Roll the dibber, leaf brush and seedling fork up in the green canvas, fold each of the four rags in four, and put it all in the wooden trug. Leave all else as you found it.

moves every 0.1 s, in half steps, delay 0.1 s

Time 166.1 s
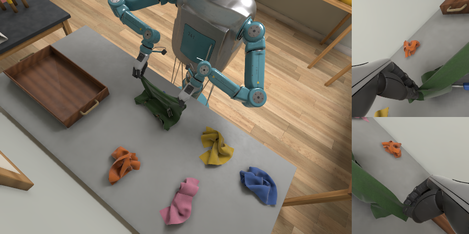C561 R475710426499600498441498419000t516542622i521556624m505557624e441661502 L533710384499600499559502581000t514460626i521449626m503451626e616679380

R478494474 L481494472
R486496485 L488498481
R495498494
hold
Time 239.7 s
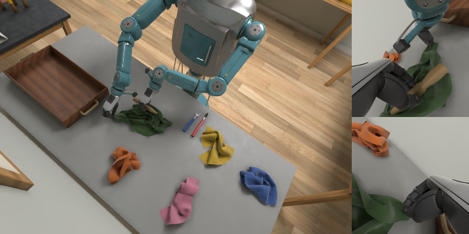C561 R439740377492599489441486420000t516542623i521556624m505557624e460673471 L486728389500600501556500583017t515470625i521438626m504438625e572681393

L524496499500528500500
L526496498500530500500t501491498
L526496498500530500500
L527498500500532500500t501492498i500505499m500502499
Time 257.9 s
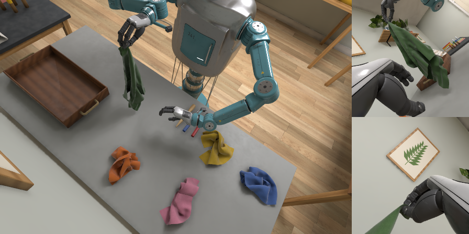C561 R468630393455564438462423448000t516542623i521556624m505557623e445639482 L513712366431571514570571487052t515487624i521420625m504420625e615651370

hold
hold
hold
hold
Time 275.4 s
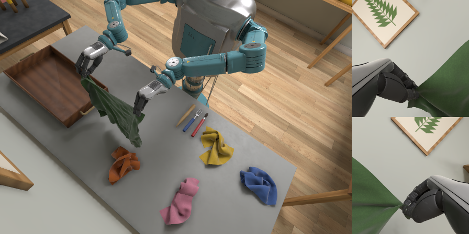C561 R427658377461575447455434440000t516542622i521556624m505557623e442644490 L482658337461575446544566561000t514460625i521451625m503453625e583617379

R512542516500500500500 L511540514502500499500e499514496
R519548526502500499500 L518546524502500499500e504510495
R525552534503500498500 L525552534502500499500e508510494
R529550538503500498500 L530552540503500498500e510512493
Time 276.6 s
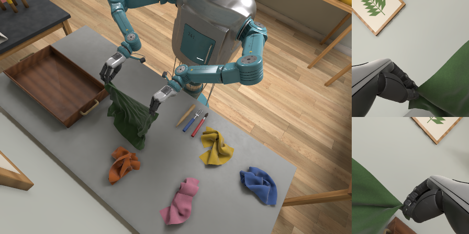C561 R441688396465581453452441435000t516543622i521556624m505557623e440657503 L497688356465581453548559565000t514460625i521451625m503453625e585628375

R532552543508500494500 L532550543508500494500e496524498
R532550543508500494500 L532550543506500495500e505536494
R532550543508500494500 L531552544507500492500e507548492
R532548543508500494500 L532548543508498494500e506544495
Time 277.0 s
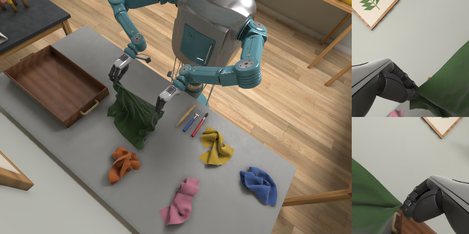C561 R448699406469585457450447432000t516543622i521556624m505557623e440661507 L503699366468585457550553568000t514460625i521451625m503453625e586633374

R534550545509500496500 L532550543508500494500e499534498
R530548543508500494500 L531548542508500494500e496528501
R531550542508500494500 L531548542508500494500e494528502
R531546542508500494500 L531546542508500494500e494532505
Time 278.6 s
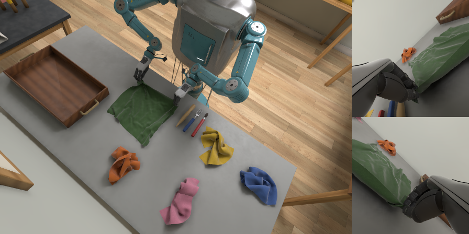C561 R473734440483596476444471423000t516543622i521556624m505557623e445674520 L528734400482595476556530577000t514460625i521451625m503452626e586662376

R523524530506500495500 L523522530506500495500e494516509
R522522529506500495500 L522522529506500495500e496518508
R519520526506500495500 L519520526505500494500
R517516522505500496500 L517516522505500494500
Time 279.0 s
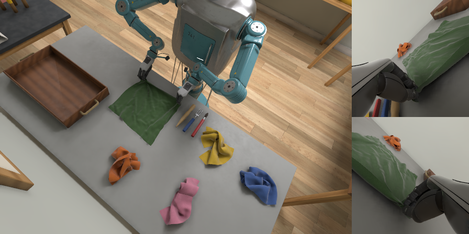C561 R478739447486597481443476422000t516543622i521556624m505557623e446677522 L533738407486597481557524579000t514460625i521451625m503452626e586666378

R511510514 L509510516503500498500
hold
hold
hold
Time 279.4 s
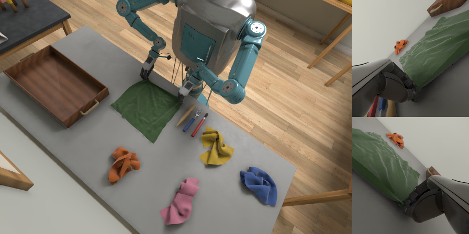C561 R481741450488598483442479421000t516543622i521556624m505557623e447678523 L536741410488598483558521579000t514460625i521451625m503452626e585669379

R500500500
hold
Lt502487495i499507497m501502498
Lt502499498i500496500m501493499
Lt501509499i500485501m501485499
Lt501511499i500483501m500483500
Lt501512500i500482500
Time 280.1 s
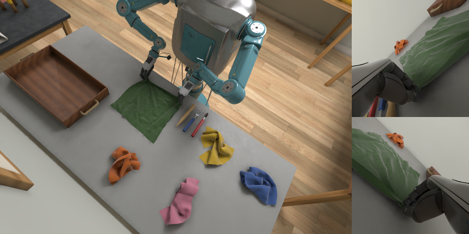C561 R481741450488598483442479421000t516543622i521556624m505557623e447678523 L535741410488598483558521579000t514462624i521448626m504446625e585669379

Lt500506500i500492499m500495501
Li500498499
hold
Li500501500
hold
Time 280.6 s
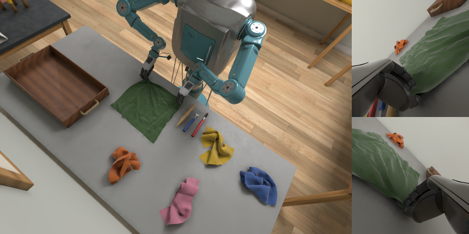C561 R480741450488598483442479421000t516543622i521556624m505557623e447678523 L535741410488598483558521579022t515472624i521434625m504435626e585669379

hold
L511498512505500496500t500504500i500496500m500496500
L521494522510502493500t500503500i500497500m500497500
L521488514513510490500t500507500i500493500m500492500
L513482500512518489500
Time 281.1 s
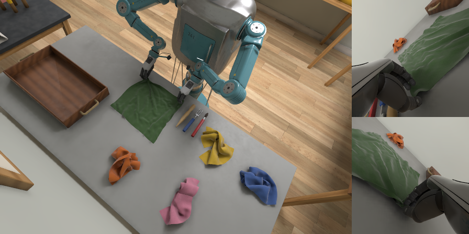C561 R480741450488598483442479421000t516543622i521556624m505557623e447678523 L538740413491599488559515579028t515475624i521432625m504432626e586669379

L509472488512524489500e550452470
L508462484512528489500e557442470
L507456480511526492500
L504460479510520493500
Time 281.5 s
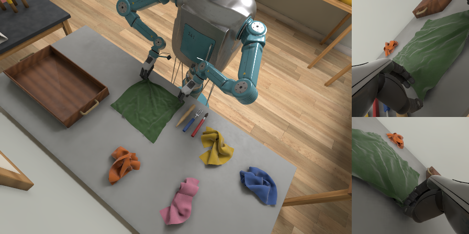C561 R481741450488598483442479421000t516543622i521556624m505557623e447678523 L541734411497600497573504568037t515479624i521427625m504426626e595660373

L502474486505512496500
hold
hold
hold
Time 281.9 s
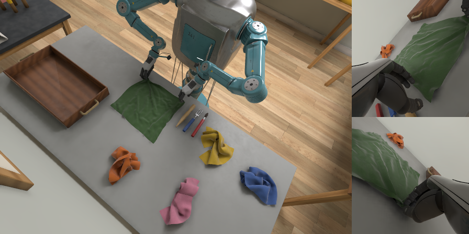C561 R481741450488598483442479421000t516543622i521556624m505557623e447678523 L541729409500600500578500563038t515479624i521427625m504426626e601651371

L500500497500508500500
L501498492500516500500e528494497
L502498486500520500500e542496496
L502500486500524500500e549502498
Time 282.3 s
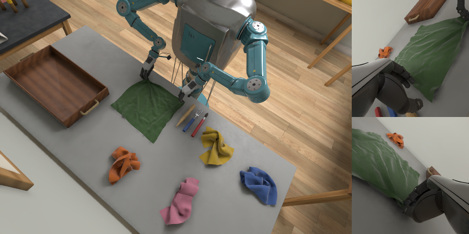C561 R480741450488598483442479421000t516543622i521556624m505557623e447678523 L541729408500600500582500557038t515479624i521427625m504426626e603650370

L502500486500526500500e552500499
L502500483500528500500e547492500
L503498480500530500500e546486501
L503498480500532500500e544488502
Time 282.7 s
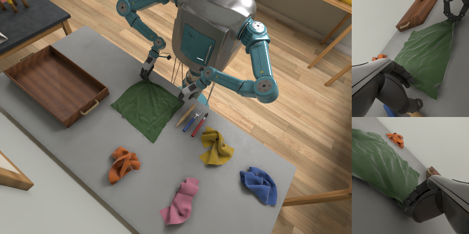C561 R481741450488598483442479421000t516543622i521556624m505557623e447678523 L542729405500600500592500540038t515479624i521427625m504426626e613650370

L503500480500534500500e542490503
L503500480502536499500e538488504
L504498479500538500500e531484504
L504498479500538500500e521478502
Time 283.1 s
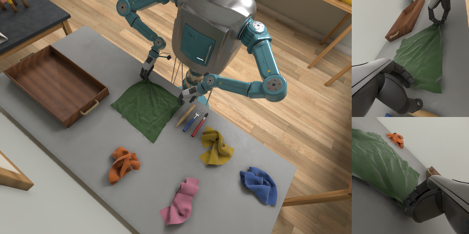C561 R480741450488598483442479421000t516543622i521556624m505557623e447678523 L542729401500600500599500516038t515479624i521427625m504426626e622647371

L504500479500538500500e510474500
L503500478500536500500e496464498
L503500480502536499500e485458496
L501498482502536499500e469446496
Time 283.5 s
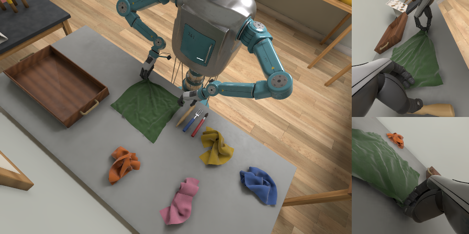C561 R481741450488598483442479421000t516543622i521556624m505557623e447678523 L543729396500600500599500489038t515479624i521427625m504426626e624642371

L501498484500530500500e456446498
L502498486500522500500e460450500
L504500489499520498500e471468502
L502500486497518500500e486486501
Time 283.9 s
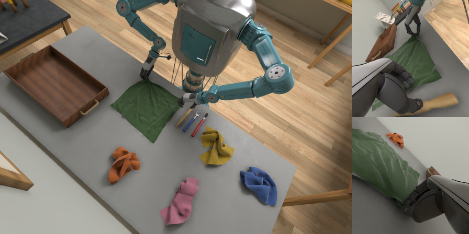C561 R480741450488598483442479421000t516543622i521556624m505557623e447678523 L544728393500600501595500469038t515479624i521427625m504426626e617632370

L500500487500520500500e504512499
L502500489500522500500e529536498
L502498489500524500500
L503500488500526500500
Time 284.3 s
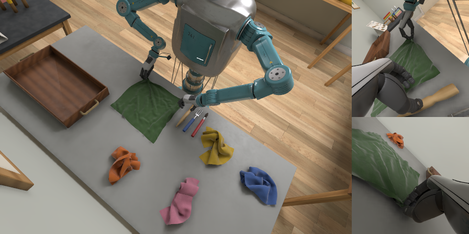C561 R480741450488598483442479421000t516543622i521556624m505557623e447678523 L544728390500600500590500456038t515479624i521427625m504426626e618633370

L503498488500524500500
L503498488500520500500
L501500492500512500500
hold
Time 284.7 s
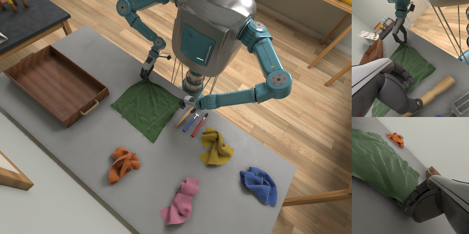C561 R480741450488598483442479421000t516543622i521556624m505557623e447678523 L545728388500600500582500442038t515479624i521427625m504426626e622640371

L500500500500502500500
hold
hold
L500530500
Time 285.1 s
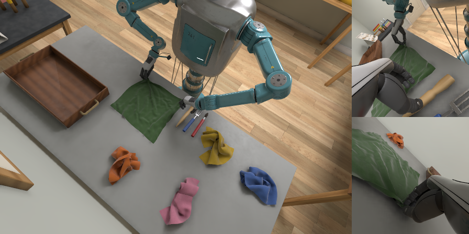C561 R480741450488598483442479421000t516543622i521556624m505557623e447678523 L545728388500600500581500441038t515479624i521427625m504426626e622641371

L500558497
L500564497
L500552497501500502500
L500534500
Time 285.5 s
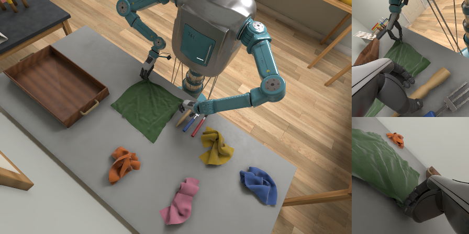C561 R480741450488598483442479421000t516543622i521556624m505557623e447678523 L545738387500600500581500441038t515479624i521427625m504426626e620647371

L500520500
hold
L500502500
hold
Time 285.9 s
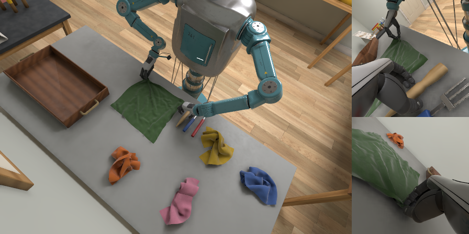C561 R480741450488598483442479421000t516543622i521556624m505557623e447678523 L545742387500600500581500441038t515479624i521427625m504426626e619651371

hold
Lt500495500i500505500m500506499
hold
Li500505500m500506500
Lt500496500i500505500m500505500
Lt500497500i500505500m500504500
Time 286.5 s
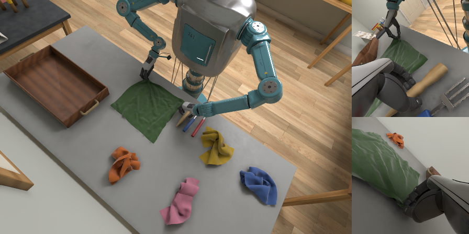C561 R480741450488598483442479421000t516543622i521556624m505557623e447678523 L545742387500600500581500441028t515475624i521432625m504432625e619651371

Lt500497500i500505500m500505500
Lt500496500i500505500m500505500
Lt500496500i500505500m500505500
Lt501500500i500501500m500501500
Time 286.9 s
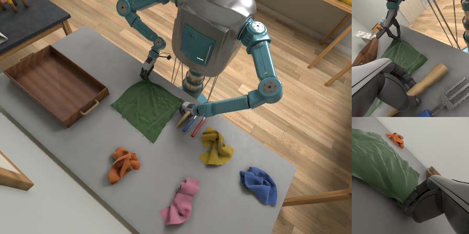C561 R480741450488598483442479421000t516543622i521556624m505557623e447678523 L545742387500600500581500441020t515472624i521437626m504437625e619651371

Lt501495499i500503499m500501499
Lt501490497i499506497m500502498
Lt501486496i499508497m500504498
hold
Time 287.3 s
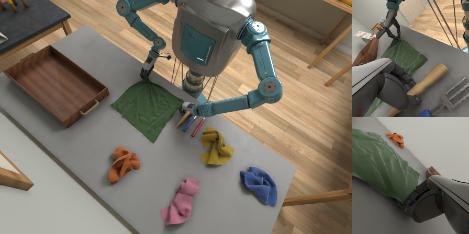C561 R480741450488598483442479421000t516543622i521556624m505557623e447678523 L545742387500600500581500441018t515472624i521438625m504438625e619651371

Li500509498m500504499
hold
hold
hold
